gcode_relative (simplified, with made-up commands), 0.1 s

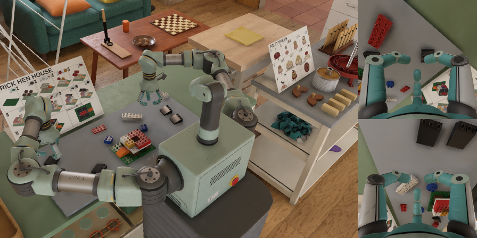R 554 -200 936, -1 0 -100, -87 49 0, 32, tips 0 -24 133, 21 12 132, -21 12 133. L 532 316 951, 0 0 -100, 43 90 0, 32, tips 0 24 132, 21 -12 132, -20 -12 132. Base. Camera -456 632 1965, 53 -54 -65, -68 -73 6

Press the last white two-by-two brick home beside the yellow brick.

T1 G91 G1 X10.4 Y-23.7 Z-2.3 A0.0 B0.0 C0.0 S31.7
T2 G91 G1 X0.0 Y-0.3 Z0.1 A0.0 B0.0 C0.0 S31.9
